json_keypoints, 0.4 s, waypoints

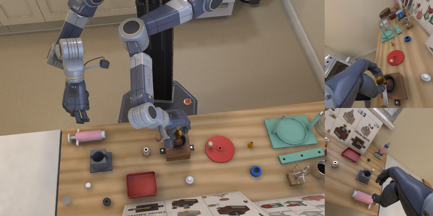R 479 -187 1000, 0 0 -100, 100 6 0, 32, tips 15 23 124, 23 70 125, 6 70 125, -10 40 66, -21 39 60. L 504 141 947, 0 2 -100, 58 -81 -1, 21, tips 15 -28 124, 24 -63 125, 6 -64 125, -10 -43 56, -22 -42 50. Base. Camera 995 147 1929, -51 -6 -85, -9 100 -2
{"right": {"points": [478.4, -187.2, 1120.4, 452.7, -189.0, 1000.3, 504.6, -185.7, 1000.4], "thumb": [14.9, 23.2, 124.3], "index": [23.4, 69.9, 125.0], "middle": [6.4, 70.3, 125.3], "ring": [-9.8, 40.5, 66.3], "little": [-20.7, 39.0, 59.6]}, "left": {"points": [504.1, 138.6, 1066.6, 516.1, 124.0, 946.3, 492.4, 157.0, 946.8], "thumb": [14.8, -27.8, 124.1], "index": [23.6, -63.0, 124.7], "middle": [6.4, -63.8, 125.0], "ring": [-10.2, -43.2, 55.8], "little": [-22.2, -41.6, 50.5]}, "base": [0.0, 0.0, 0.000]}

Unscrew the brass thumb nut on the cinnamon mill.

{"right": {"points": [477.9, -186.7, 1120.7, 452.4, -188.7, 1000.7, 503.9, -185.4, 1000.8], "thumb": [15.1, 22.9, 124.5], "index": [23.4, 69.0, 125.0], "middle": [6.3, 70.7, 125.4], "ring": [-9.9, 39.7, 66.3], "little": [-21.1, 38.9, 59.8]}, "left": {"points": [503.5, 139.9, 1066.6, 510.8, 129.9, 946.6, 495.3, 150.1, 946.6], "thumb": [14.9, -43.5, 119.7], "index": [22.3, -57.2, 122.8], "middle": [6.3, -57.3, 121.8], "ring": [-10.7, -42.8, 55.3], "little": [-21.8, -41.6, 50.3]}, "base": [-0.1, -0.1, 0.000]}
